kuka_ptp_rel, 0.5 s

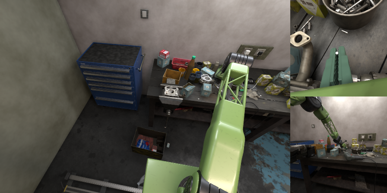R joints 18 78 63 -86 21 -70, 1130 -441 61, 44 -52 -73, -76 -64 0, 3. Torso joints 878. Base. Camera 16 208 995, 64 11 -76, 17 -99 0

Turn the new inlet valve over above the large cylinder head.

PTP_REL {A1 -0.05, A2 -4.97, A3 2.91, A4 14.61, A5 -1.50, A6 -12.35}
GRIP(0.0)
